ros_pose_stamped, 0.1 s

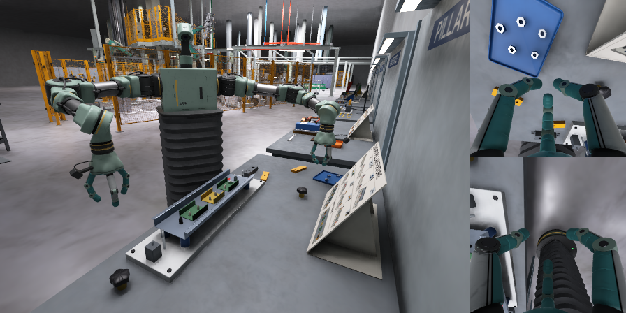R 542 -351 135, 0 0 -100, -96 -28 0, 69, tips 0 -42 147, 37 21 147, -37 21 146. L 483 536 114, 0 0 -100, 98 -19 0, 22, tips 0 19 147, 17 -10 147, -16 -9 147. Base. Camera 1271 -225 492, -88 35 -33, 37 93 1
right_pose: {position: {x: 0.5421, y: -0.3506, z: 0.1354}, orientation: {x: -0.802, y: 0.598, z: 0.002, w: 0.001}}
right_gripper: {position: 0.0687}
right_thumb: {thumb_x: 0.0000, thumb_y: -0.0423, thumb_z: 0.1466}
right_index: {index_x: 0.0366, index_y: 0.0211, index_z: 0.1467}
right_middle: {middle_x: -0.0367, middle_y: 0.0214, middle_z: 0.1463}
left_pose: {position: {x: 0.4827, y: 0.5356, z: 0.1144}, orientation: {x: 0.771, y: 0.637, z: -0.002, w: 0.001}}
left_gripper: {position: 0.0220}
left_thumb: {thumb_x: 0.0000, thumb_y: 0.0191, thumb_z: 0.1468}
left_index: {index_x: 0.0166, index_y: -0.0096, index_z: 0.1465}
left_middle: {middle_x: -0.0164, middle_y: -0.0090, middle_z: 0.1467}
base: {forward: 0.0000, left: 0.0000, turn_left: 0.000}

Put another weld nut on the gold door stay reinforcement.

right_pose: {position: {x: 0.5422, y: -0.3505, z: 0.1354}, orientation: {x: -0.802, y: 0.598, z: 0.003, w: 0.001}}
right_gripper: {position: 0.0688}
right_thumb: {thumb_x: 0.0000, thumb_y: -0.0427, thumb_z: 0.1465}
right_index: {index_x: 0.0367, index_y: 0.0214, index_z: 0.1466}
right_middle: {middle_x: -0.0367, middle_y: 0.0216, middle_z: 0.1463}
left_pose: {position: {x: 0.4853, y: 0.5823, z: 0.0756}, orientation: {x: 0.749, y: 0.663, z: 0.001, w: -0.002}}
left_gripper: {position: 0.0219}
left_index: {index_x: 0.0168, index_y: -0.0094, index_z: 0.1472}
left_middle: {middle_x: -0.0166, middle_y: -0.0088, middle_z: 0.1466}
